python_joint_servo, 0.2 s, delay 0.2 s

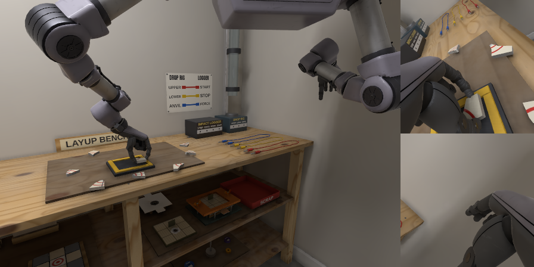R joints -24 12 139 -31 -81 52, 329 -402 293, 20 -20 -96, 64 -71 28, 96, tips 15 -12 123, 26 105 124, 5 106 125, -16 106 122, -40 102 103. L joints -37 50 105 84 -39 -67, 239 400 51, 1 -3 -100, -61 79 -3, 19, tips 15 -23 124, 23 -70 125, 5 -45 63, -12 -43 56, -28 -40 51. Torso joints 751. Base. Camera -583 233 338, 97 -8 -23, -9 -100 0
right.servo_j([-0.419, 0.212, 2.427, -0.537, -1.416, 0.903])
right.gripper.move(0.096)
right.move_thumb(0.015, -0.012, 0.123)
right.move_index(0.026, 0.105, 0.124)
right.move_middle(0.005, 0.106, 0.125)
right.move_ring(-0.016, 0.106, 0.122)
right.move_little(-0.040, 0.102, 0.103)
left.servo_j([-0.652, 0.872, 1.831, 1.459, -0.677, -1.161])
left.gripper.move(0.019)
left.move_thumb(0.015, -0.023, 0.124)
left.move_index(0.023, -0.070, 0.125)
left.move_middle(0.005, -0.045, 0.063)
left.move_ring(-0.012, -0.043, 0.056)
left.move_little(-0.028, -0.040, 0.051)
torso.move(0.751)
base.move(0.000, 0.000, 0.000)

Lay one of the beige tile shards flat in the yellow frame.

left.servo_j([-0.653, 0.854, 1.796, 1.522, -0.627, -1.231])
left.gripper.move(0.004)
left.move_thumb(0.017, -0.034, 0.122)
left.move_index(0.022, -0.060, 0.123)
left.move_little(-0.027, -0.040, 0.051)
